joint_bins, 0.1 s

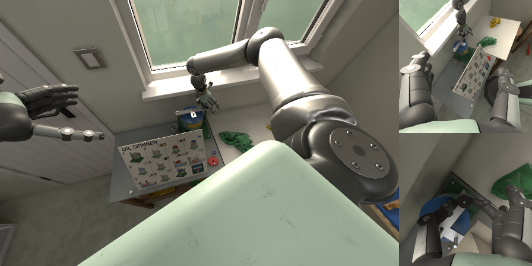R joints 95 38 -125 74 -67 -4 -76, 612 -409 217, 7 -28 -96, -91 -41 5, 26, tips 0 -24 144, 23 80 144, 0 20 146, -23 78 145. L joints 72 61 -37 131 -68 19 173, 457 87 586, 23 -78 -58, -97 -15 -18, 126, tips 0 76 145, 23 -74 147, 0 -74 147, -23 -74 147. Torso joints 843. Base. Camera 115 -38 837, 46 -30 -84, -54 -84 0

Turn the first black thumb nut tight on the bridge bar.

126 140 132 138 138 121 84 55 128 128 128 128 128 128 128 128 128 128 128 128 127 128 128 128 128 127 128 255 128 128 128 128 128 128 128 128 128 128 128 128 129 128 128 128
